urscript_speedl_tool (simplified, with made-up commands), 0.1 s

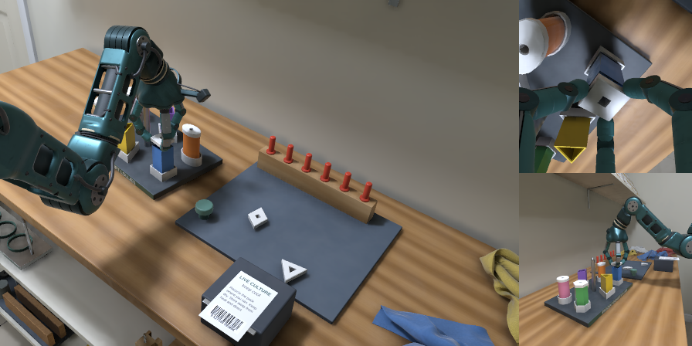R -156 591 869, 0 100 0, -62 0 -78, 39, tips 0 -27 151, 24 14 152, -24 14 151. Base. Camera 711, 6 61 79, 100 -10 0

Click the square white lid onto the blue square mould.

speedl(in_tool([0.002, -0.002, 0.027, 0.00, 0.00, 0.00]), a=5)
rq_move(214)
set_thumb([0.000, 0.000, 0.000])
set_index([0.000, 0.000, 0.000])
set_middle([0.000, 0.000, 0.000])
set_base([0.000, 0.000, 0.00])
